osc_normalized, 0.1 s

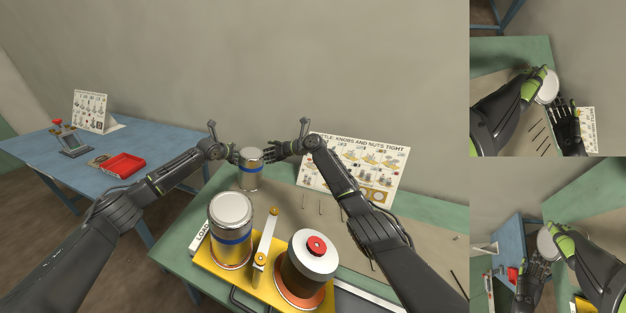R 703 -109 261, 15 98 -10, 69 -18 -70, 32, tips 56 104 74, 27 144 96, 4 158 96, -18 147 95, -40 123 85. L 696 -63 260, 31 -94 -11, -65 -29 70, 31, tips 55 -104 74, 27 -144 96, 5 -156 98, -18 -147 94, -40 -124 84. Base. Head 0 34. Camera 112 -1 622, 82 0 -57, 0 -100 0

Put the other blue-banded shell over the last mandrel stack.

[0.000, 0.000, 0.000, 0.000, 0.000, 0.000, 0.65, 0.000, 0.000, 0.000, 0.000, 0.000, 0.000, 0.000, -0.008, 0.009, 0.000, 0.000, 0.000, 0.000, 0.000, 0.000, 0.000, 0.000, 0.000, 0.000, 0.000, 0.000, 0.66, 0.000, 0.000, 0.000, 0.000, 0.000, 0.000, 0.000, 0.000, 0.000, 0.005, 0.004, 0.006, 0.000, 0.000, 0.000, 0.000, 0.000, 0.000, 0.000, 0.000]
